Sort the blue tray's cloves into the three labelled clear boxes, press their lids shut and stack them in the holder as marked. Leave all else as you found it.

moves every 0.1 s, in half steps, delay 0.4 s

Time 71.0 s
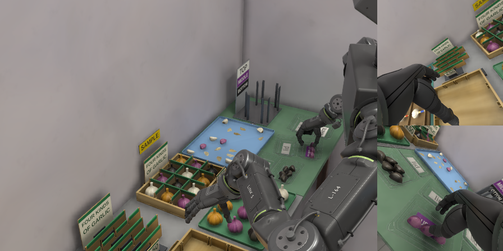C530 R604740624499600500407499536034t512516605i520562606m505562606r492533555l482533550e677678567 L508701482500600500597500477081t513510603i518411604m503410605r489410602l476412586e544653402

R373498513501510502500
R373498513501510502500
R373498513501510502500
R373498513503510503500
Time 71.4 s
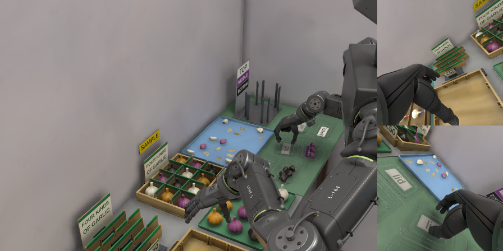C530 R583739626499600500409499542036t512515605i520564606m505564606r492533555l482533550e662691572 L507701482500600500597500477081t513510603i518411604m503410605r489410602l476412586e544653402

R373496513503510503500
R372496511502512504500
R374498510501512502500
R374498510501510502500
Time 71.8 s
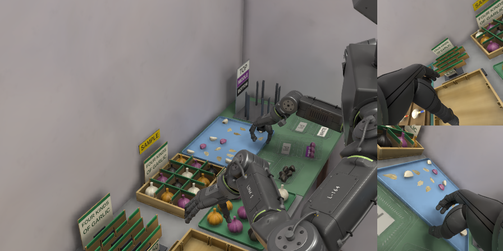C530 R560739629498600501412498548036t512515605i520564606m505564606r492533555l482533550e643699577 L507702482500600500597500477081t513510603i518411604m503410605r489410602l476412586e544653402

R378500511501508502500
R387500511501508502500
R408502509501508502500
R432502505501506502500
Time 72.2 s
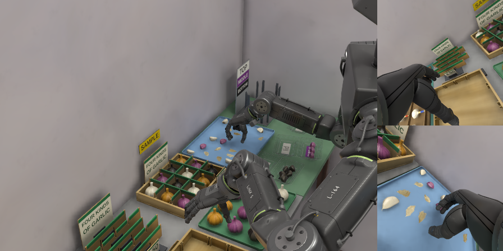C530 R537738631498600502416497554036t512515605i520564606m505564606r492533555l482533550e622702580 L507702482500600500597500477081t513510603i518411604m503410605r489410602l476412586e544653402

R460502502
R481500502
hold
hold
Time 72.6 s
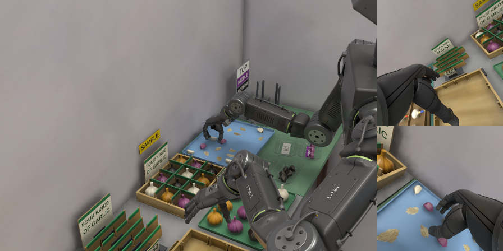C530 R517739634497600502419497558036t512515605i520564606m505564606r492533555l482533550e602699583 L507702482500600500597500477081t513510603i518411604m503410605r489410602l476412586e544652402

hold
hold
hold
R504498498
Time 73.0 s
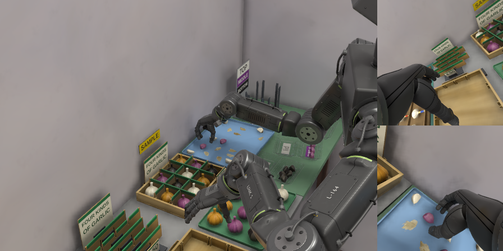C530 R511739634497600502419496559036t512515605i520564606m505564606r492533555l482533550e597698583 L508702482500600500597500477081t513510603i518411604m503410605r489410602l476412586e544652402

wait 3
R493508503t500505500i500496500m500497500
R483516505t501505499i500498499m500498499
R477528508501502502500t501508498i500497499m500497499r500501498l500500498
R476534506t500505500i500496500m500495500r499500500l500500499
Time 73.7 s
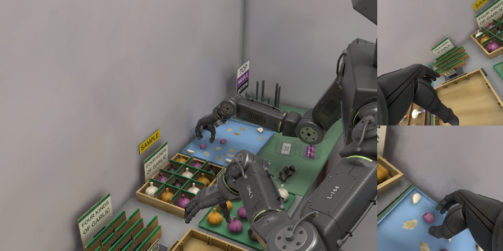C530 R511739634497600502419496559036t512515605i520564606m505564606r492533555l482533550e597698583 L507702482500600500597500477081t513510603i518411604m503410605r489410602l476412586e544652402

R486534504
R494526501t500502501m500496501r500500501l500500501
R500516500t500504500i500495500m500495500
Rt500505500i500495500m500495500
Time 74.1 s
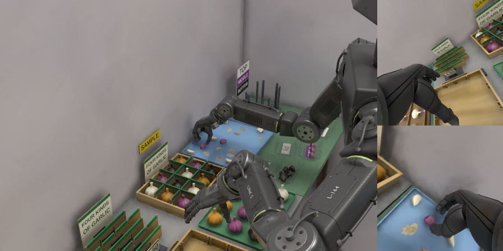C530 R508742635497600502420496559027t513521604i520561605m505561605r492534555l482533550e595697584 L507702482500600500597500477081t513510603i518411604m503410605r489410602l476412586e544652402

Rt500505500i500495500m500494500
R502504499t500505500i500495500m500495500
Rt500501500i500495500m500499500
Rt500501499i500494500m500500499
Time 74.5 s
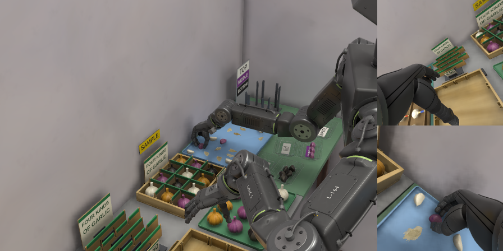C530 R507747635496600502420495560019t513524605i520556605m505555606r492534555l482533550e592696584 L508701482500600500597500477081t513510603i518411604m503410605r489410602l476412586e544652402

Rt500505498i500499499m500497498
Rt501509498i499498499m500495498r500500498l500500498
Rt501509498
R503500501m500496499r500500497l501500498
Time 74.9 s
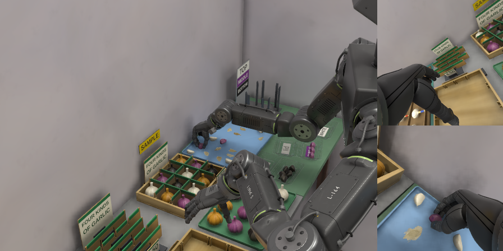C530 R507747635496600503420495560013t512525605i520551606m505552606r492534555l482533550e592696584 L508702482500600500597500477081t513510603i518411604m503410605r489410602l476412586e544652402

R503488501l501500498
R507472501
R529456496502496499500i500497499r500501498
R559448490502494499500e555522492
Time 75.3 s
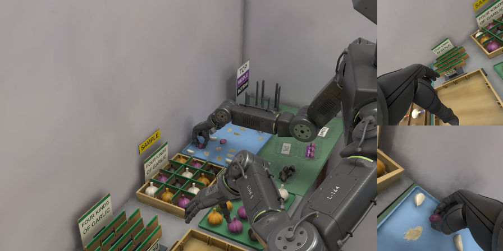C530 R507747635496600503420495560012t512526605i520551606m505552605r492534554l482533549e592696584 L508702482500600500597500477081t513510603i518411604m503410605r489410602l476412586e544652402

R594460486499490498500e587530489
R620478481499488498500l500501499
R633494480499486498500
R637500481499486498500
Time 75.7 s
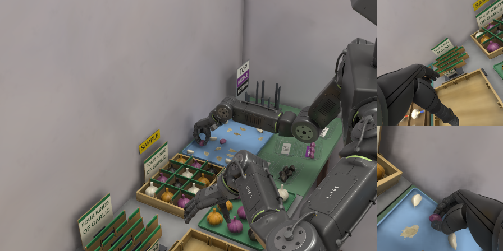C530 R509742635496600503419495559012t513527605i520551606m505552606r492534552l482533547e594696584 L507702482500600500597500477081t513510603i518411604m503410605r489410602l476412586e544652402

R639500480497486499500
R641500479497486499500
R641500479498486496500
R639500480498486496500
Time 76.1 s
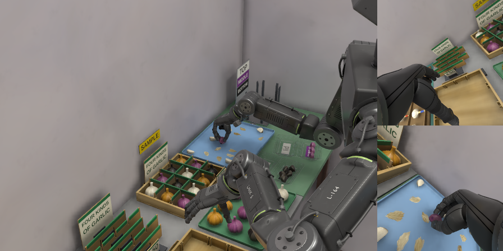C530 R529738632497600503415496553012t513527605i520550605m505551606r492535551l482534546e612702581 L508701482500600500597500477081t513510603i518411604m503410605r489410602l476412586e544653402

R639500480498486496500
R639500480499486498500
R641500479499486498500e618444467
R640498477499486498500
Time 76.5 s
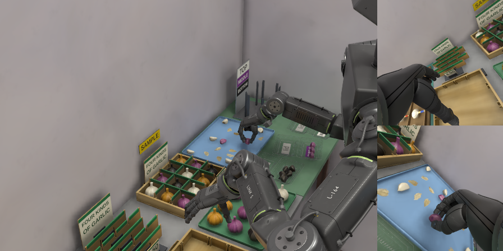C530 R553738628497600502411497546012t513527605i520550605m505551606r492535551l482534546e635701579 L508701482500600500597500477081t513510603i518411604m503410605r489410602l476412586e544653402

R638498478499486498500
R635502479499486498500
R619512484497488499500
R597524487497492499500t501505499m500497499
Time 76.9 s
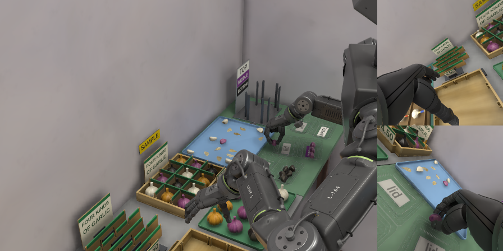C530 R580738624498600501407498537012t513527605i520550605m505551606r492535551l482534546e662690572 L508701482500600500597500477081t513510603i518411604m503410605r489410602l476412586e544653402

R561536491499494498500t500502500i500499500m500499500e524476485
R531538496499498498500t500499500i500501500m500501500
R510528498t500499500i500502500m500502500
R502514499t500498500i500502500m500502500
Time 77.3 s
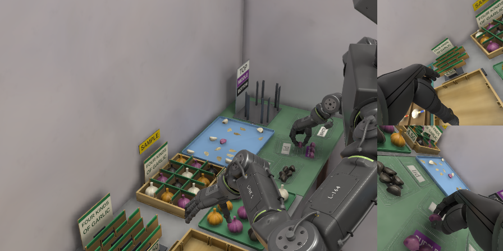C530 R599739621499600501405499530012t513527605i520550605m505551606r492535551l482534546e675680568 L508701482500600500597500477081t513510603i518411604m503410605r489410602l476412586e544653402

Rt500498500i500503500m500503500
Rt500496500i500506500m500505500r500500501l500500501
Ri500505500r500499502
Rm500502500r500499503l500500502
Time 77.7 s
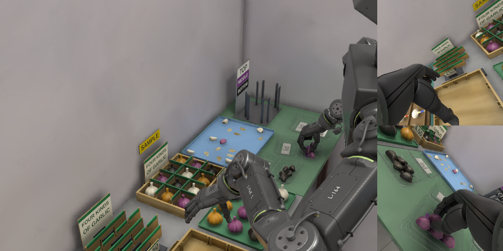C530 R605745620500600500404499529015t513525605i520552606m506553606r492535551l482534546e678677566 L508701482500600500597500477081t513510603i518411604m503410605r489410602l476412586e544653402

Rr500499503
hold
R500500500r500500502l500500501
hold
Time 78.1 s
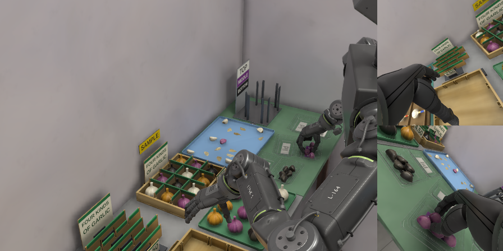C530 R605745620500600500404500529023t513521605i520557606m506557606r492534552l482534547e678678566 L508701482500600500597500477081t513510603i518411604m503410605r489410602l476412586e544653402

hold
R498486501500504500500l500499502
R492472501500510500500t500499500i500501500m500502500
R471462508500520500500t500494500i500506500m500507500
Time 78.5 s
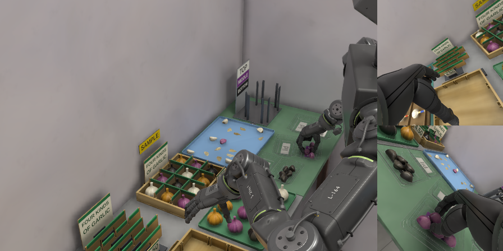C530 R605745620500600500404500529024t513521605i520558606m506557606r492534555l482534548e678678566 L508701482500600500597500477081t513510603i518411604m503410605r489410602l476412586e544653402

R444462515502532499500
R415474525503540501500e439560504
R394486532503546501500e423566524
R383494537503546501500e404570530
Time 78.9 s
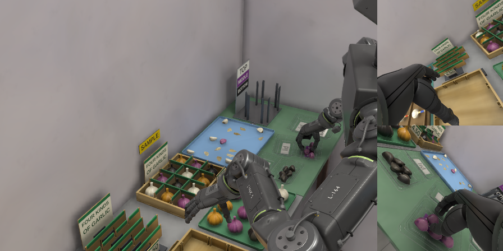C530 R604743620500600500405500533025t512521605i520558606m506558606r492534555l482533550e678678566 L508701482500600500597500477081t513510603i518411604m503410605r489410602l476412586e544653402

R379496537501548502500e392568533
R379498537501548502500e375568523
R378498535503546503500e372558526
R378498535503546503500e366546527
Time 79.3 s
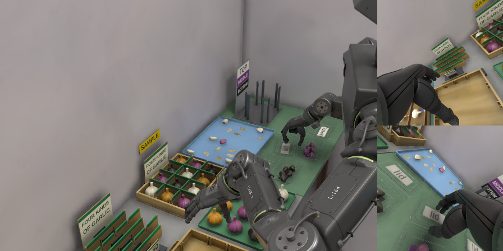C530 R589739624500600501416499554036t512515605i520564606m506564606r492534555l482533550e669687566 L508701482500600500597500477081t513510603i518411604m503410605r489410602l476412586e544653402

R378496535503546501500e359536521
R378496535503546501500e355524523
R378498535503546501500e356510529
R378500535503546501500e353496528
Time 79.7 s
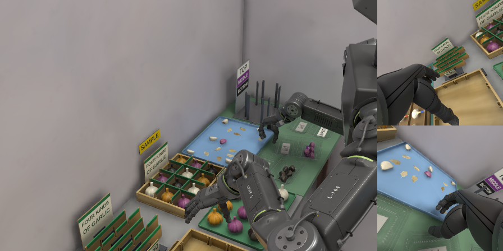C530 R567739631499600501434498575036t512515605i520564606m506564606r492534555l482533550e649698571 L507702482500600500597500477081t513510603i518411604m503410605r489410602l476412586e544653402

R379500537503546501500e348484521
R386500533503544501500
R396502527503540501500
R421502519503530501500
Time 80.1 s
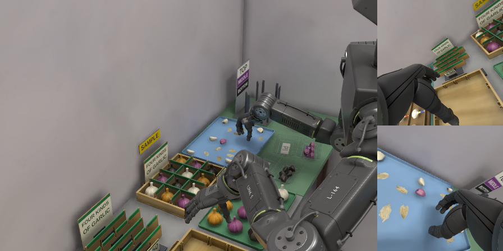C530 R546739638500600503458497591036t512515605i520564606m506564606r492534555l482533550e624703576 L507702482500600500597500477081t513510603i518411604m503410605r489410602l476412586e544653402

R445502513501520502500
R473502507501510502500
R490500502
hold
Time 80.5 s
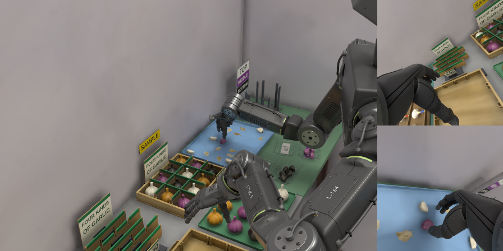C530 R526739644500600504483496599036t512515605i520564606m506564606r492534555l482533550e598699579 L507702482500600500597500477081t513510603i518411604m503410605r489410602l476412586e544653402

hold
hold
hold
hold
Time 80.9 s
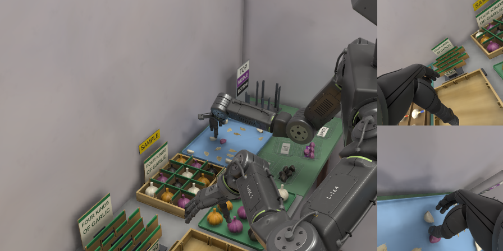C530 R520739645500600505490495599036t512515605i520564606m506564606r492534555l482533550e589696581 L507701482500600500597500477081t513510603i518411604m503410605r489410602l476412586e544653402

R504500500
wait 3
R497508503t500505500i500496500m500496500
R494518507500502500500t500505499i500498499m500498499
R491528508t500508498i499497499m500497499r500500498l501500498
R491534508t500505500i500495500m500496500r499500500l501500500
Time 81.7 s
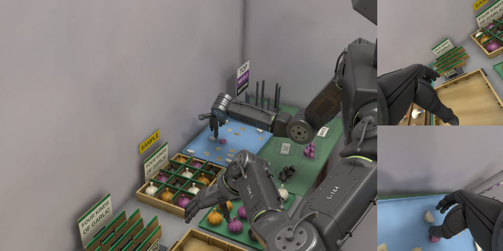C530 R521739645500600505490495599036t512515605i520564606m506564606r492534555l482533550e589696580 L507702482500600500597500477081t513510603i518411604m503410605r489410602l476412586e544653402

R496532506i500496500m500496500
R499526503m500496500r500500501l500500501
Rt500504500i500495500m500495500
R502506499t500505500m500495500
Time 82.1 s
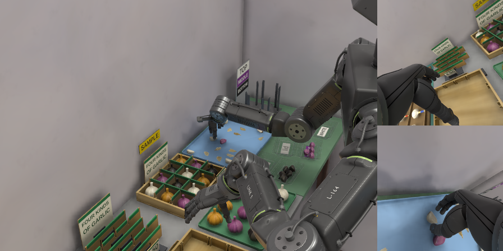C530 R519743646500600504491496599027t513521604i520561605m506561605r492534555l482533550e587695581 L507702482500600500597500477081t513510603i518411604m503410605r489410602l476412586e544653402

Rt500505499i500496500m500495500
Rt500506500i500495500m500495500
R503504501t500501500i499500500m500495500
Rt501503499i500499499m500499499
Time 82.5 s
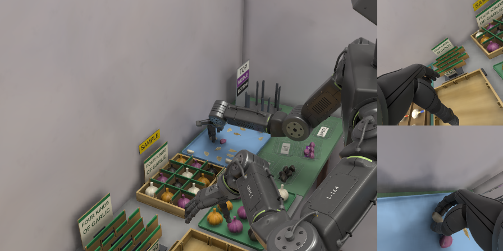C530 R519747647500600505491495599019t512524605i520555605m506556605r492534555l482533550e586694582 L508701482500600500597500477081t513510603i518411604m503410605r489410602l476412586e544653402

Rt501506498i499498499r500500498l500500498
hold
Rt501507499i500497500m499497500r500500497
R503502501l500500498
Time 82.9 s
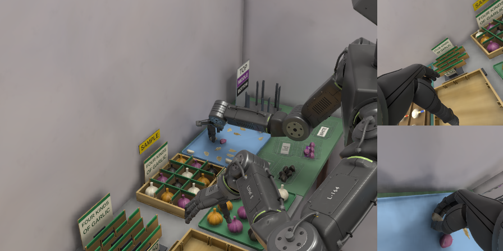C530 R519747647500600505491495599014t512525605i520553606m506551606r492534555l482533550e586694582 L508702482500600500597500477081t513510603i518411604m503410605r489410602l476412586e544653402

R503490501500496500500
R507474501500490500500m500497499r500501498l500501498
R529458503498482501500
R557448502498474501500
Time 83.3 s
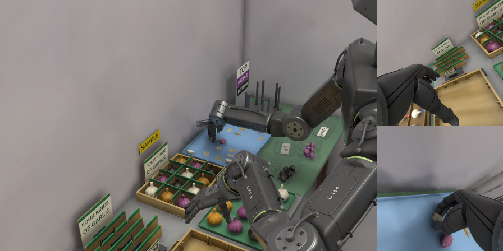C530 R519747647500600505491495599014t512526605i520553605m505552605r492534553l482533548e586694582 L507702482500600500597500477081t513510603i518411604m503410605r489410602l476412586e544653402

R592460502499470498500
R619478504499470498500
R634492504499470498500
R641498505497470499500e648512506
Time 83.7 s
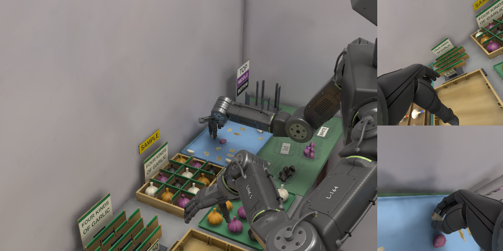C530 R521742647499600504484496599013t512527605i520553606m505552606r492535551l482534546e589695582 L507702482500600500597500477081t513510603i518411604m503410605r489410602l476412586e544653402

R641500505497470499500e651498507
R641498505499470498500e648486506
R641498505499470498500e645474503
R640498503499472498500e642462501
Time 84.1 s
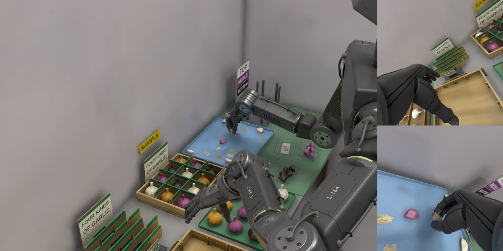C530 R541738647499600504466496594013t512526605i520553606m505552606r492535551l482534546e609701582 L508701482500600500597500477081t513510603i518411604m503410605r489410602l476412586e544653402

R639498504497472499500
R639500504497472499500
R639500504498470501500
R639500504498470501500
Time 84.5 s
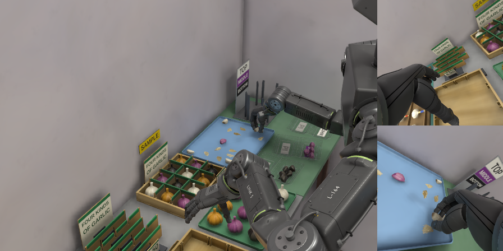C530 R565738648499600503449497586013t512526605i520553606m505552606r492535551l482534546e635700582 L508701482500600500597500477081t513510603i518411604m503410605r489410602l476412586e544653402

R639498504499470498500
R639498504499472498500e592412496
R637500505499472498500e568436480
R632504504497472499500e542468465
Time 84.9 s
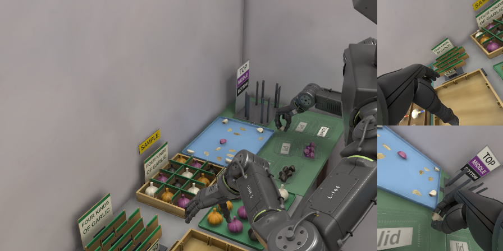C530 R590739649499600502435498576013t512527605i520553606m505552606r492535551l482534546e659690582 L508701482500600500597500477081t513510603i518411604m503410605r489410602l476412586e544653402

R606518503498472501500e515496470
R574536501498474501500t500505499m500498499e500508485
R539544501500478500500t500502500i500499500m500499500
R517542499500482500500t500499500i500501500m500501500
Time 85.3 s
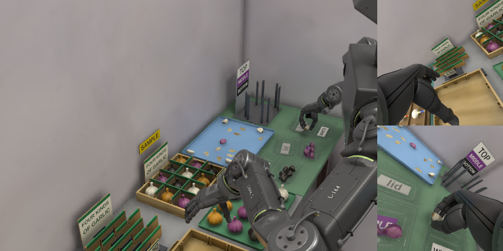C530 R614739649500600501422499563013t512527605i520553606m505552606r492535551l482534546e676675581 L508701482500600500597500477081t513510603i518411604m503410605r489410602l476412586e544653402

R504528498t500499500i500502500m500501500
Rt500498500i500502500m500502500
Rt500497500i500503500m500503500
Rt500495500i500505500m500505500r500500501l500500501
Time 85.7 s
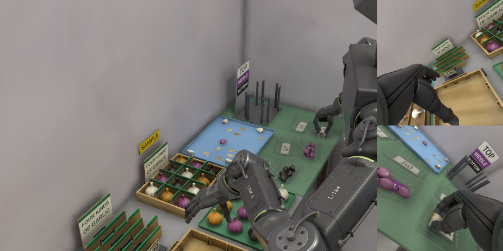C530 R626744650500600500414500551014t512526605i520553606m505552606r492535551l482534546e677675577 L508701482500600500597500477081t513510603i518411604m503410605r489410602l476412586e544653402

Rt500496499i500503499r500500502l500499502
Rt501498499i500501499m500502499
R502500499r500500502l501499502
R502496499
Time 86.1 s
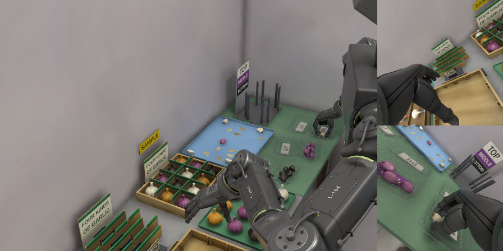C530 R626747650500600500412500548019t512523605i520556606m505555606r492535551l482534546e676676578 L508701482500600500597500477081t513510603i518411604m503410605r489410602l476412586e544653402

R502482499500502500500r500500502l500500501
R490466498500506500500t500496500i500504500m500505500l500500501
R464452496502510499500t500494500i500506500m500506500l500500501e496508486
R430452493503512501500r500499501e484524487
R398468491501512502500e465540500
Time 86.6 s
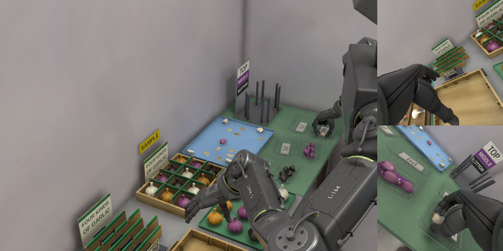C530 R626747650500600500412500548024t513521604i520558605m505558605r492534553l482533549e676676578 L508701482500600500597500477081t513510603i518411604m503410605r489410602l476412586e544653402

R376484490501510502500
R366494487501510502500
R362498487501510502500e436546527
R362498487501508502500e424548526
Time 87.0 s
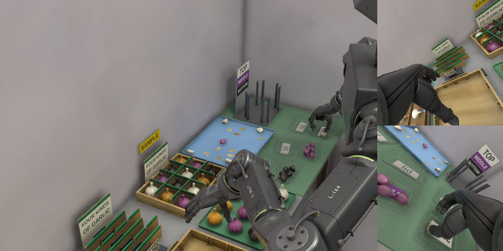C530 R621740649500600501415500552034t513516604i520563605m505563605r492534555l482533550e676677576 L508701482500600500597500477081t513510603i518411604m503410605r489410602l476412586e544653402

R364498486501508502500e414550523
R364496486503508501500
R364498486503508503500
R364498486502508504500
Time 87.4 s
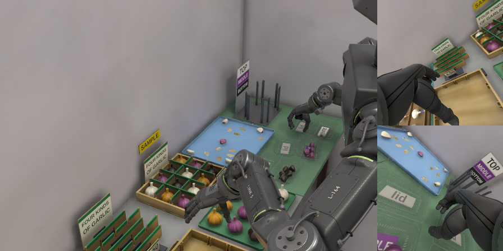C530 R598739647499600501418499558036t513515604i520564605m505563605r492534555l482533550e667685579 L508701482500600500597500477081t513510603i518411604m503410605r489410602l476412586e544653402

R364498486501508502500
R364498486501508502500
R366498486501508502500
R374500486501508502500
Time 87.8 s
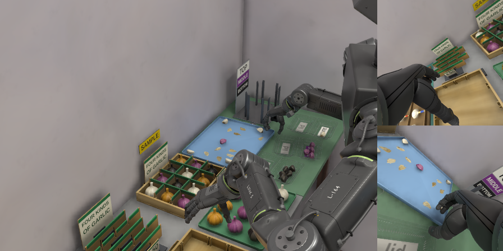C530 R574739645499600502421498562036t513515604i520564605m505563605r492534555l482533550e651694583 L507702482500600500597500477081t513510603i518411604m503410605r489410602l476412586e544653402

R388500487501508502500
R415500490
R443500494501504502500
R472498497
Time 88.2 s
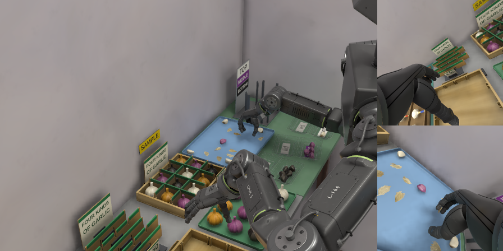C530 R550739643498600502425497566036t513515604i520564605m505563605r492534555l482533550e630699586 L507701482500600500597500477081t513510603i518411604m503410605r489410602l476412586e544653402

R490498498
hold
hold
R493508503t500502500m500499500
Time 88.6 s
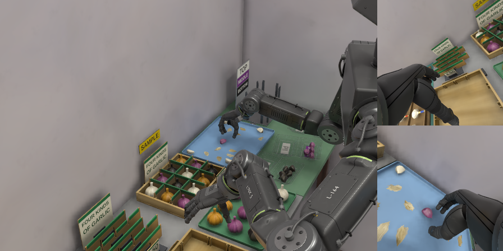C530 R533739642498600502427497569036t513515604i520564605m505563605r492534555l482533550e615700586 L507702482500600500597500477081t513510603i518411604m503410605r489410602l476412586e544652402

R483516507501500502500t500505500i499496500m500495500
R475526508t500505500
R475532508t500505500i500496500m500495500
R484534504t500504500i500496500m500495500
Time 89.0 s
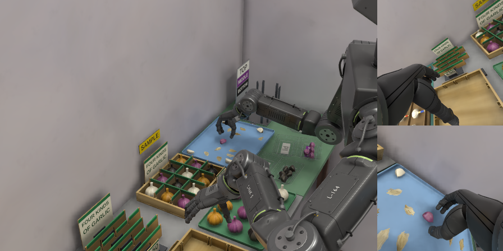C530 R531739642497600503428496569036t513515604i520564605m505563605r492534555l482533550e614700585 L508701482500600500597500477081t513510603i518411604m503410605r489410602l476412586e544652402

R493528503t500503500m500495500
R500518500t500503500i500496500m500495500
Rt500504500i500496500m500495500
Rm500495500
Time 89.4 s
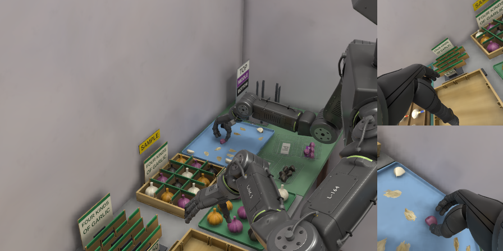C530 R527744643497600503428496569026t513520604i520560605m505558605r492534555l482533550e610699586 L507702482500600500597500477081t513510603i518411604m503410605r489410602l476412586e544652402

Rt500504500i500496500m500495500
Rt500505500i500496500m500495500
Rt499500500m500501500
Ri500496500m500501499
